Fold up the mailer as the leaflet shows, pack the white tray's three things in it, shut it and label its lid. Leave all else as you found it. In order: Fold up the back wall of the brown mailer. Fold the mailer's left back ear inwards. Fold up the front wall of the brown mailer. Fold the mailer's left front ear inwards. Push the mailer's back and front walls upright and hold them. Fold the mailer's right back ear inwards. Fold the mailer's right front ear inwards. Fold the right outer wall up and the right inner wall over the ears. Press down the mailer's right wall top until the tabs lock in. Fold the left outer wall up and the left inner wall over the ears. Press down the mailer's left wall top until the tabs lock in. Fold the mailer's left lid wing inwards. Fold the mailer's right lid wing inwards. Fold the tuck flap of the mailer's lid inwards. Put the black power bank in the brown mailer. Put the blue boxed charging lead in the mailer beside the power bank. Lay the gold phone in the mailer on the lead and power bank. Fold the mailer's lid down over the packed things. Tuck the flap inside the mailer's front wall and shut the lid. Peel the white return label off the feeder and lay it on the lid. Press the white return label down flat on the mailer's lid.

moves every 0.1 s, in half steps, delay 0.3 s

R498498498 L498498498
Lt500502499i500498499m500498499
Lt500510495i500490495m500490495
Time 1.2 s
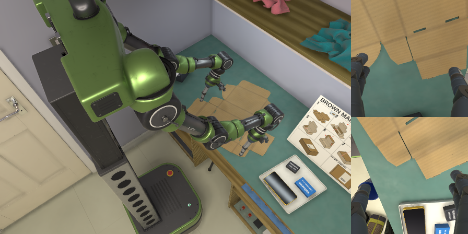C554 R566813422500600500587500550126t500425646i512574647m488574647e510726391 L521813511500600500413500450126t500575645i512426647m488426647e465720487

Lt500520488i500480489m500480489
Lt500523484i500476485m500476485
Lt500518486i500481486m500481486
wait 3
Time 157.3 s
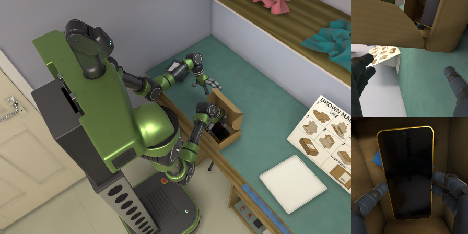C554 R524829463500600500415500447072t500455645i512545647m488545647e475775374 L525811508558533425473594521108t500563647i512438647m488438647e438763484

Ri500501500m500501500 Lt500506498i500495499m500494499
hold
hold
hold
R498486498502500498500
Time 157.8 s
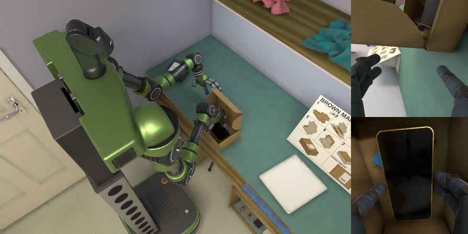C554 R524829463500600500415500447079t500452645i512548647m488548647e475775374 L525811508558533425473594521102t500560646i512441647m488441647e438763484

R495464495503500495500 Lm500499500
R492438494506500492500
R492418494510500488500
R482414485512504491500
R465420471518510498500
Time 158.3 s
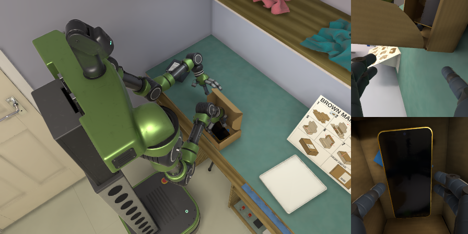C554 R523826463502600501415502447079t500451645i512548647m488548647e474775373 L525811508558533425473594521107t500563645i512439647m488438647e438763484

R441432458525518509500
R421446448529524520500
R416464453535530527500
R422484472541534530500
R431504495546538531500
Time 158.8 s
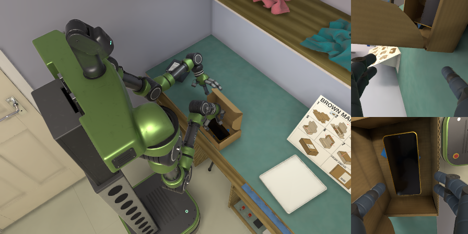C554 R516809458504599514412510454079t500451645i512548647m488548647e469777361 L525811508558533425473594520107t500563645i512439647m488438647e438763484

R439516512550540530500
R442520517552542531500
R444516517553540533500
R447512512553540537500
R448506506554538539500
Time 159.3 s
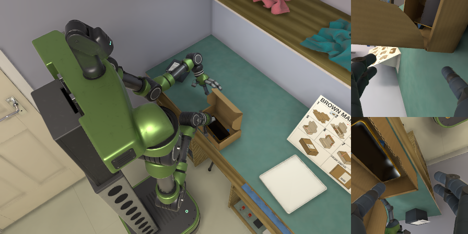C554 R500807456492588546402500482079t500451645i512548647m488548647e464776344 L525811508558533425473594521107t500563645i512439647m488438647e438763484

R452500498554536541500
R453494490553534544500
R457490483551532546500
R459488474550530550500
R464488467548528551500
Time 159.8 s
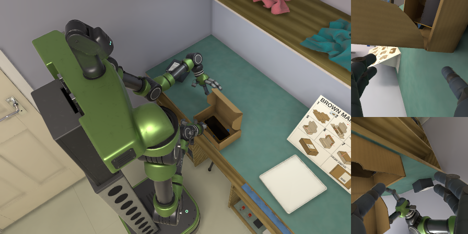C554 R489809459489560580403475506079t500451645i512548647m488548647e463772329 L525811508558533425473594521107t500563645i512439647m488438647e438763484

R469488462545526554500
R480498467539522547500
R498514480529516539500
R516532498520510524500 L505498487
R535548517 L518498463
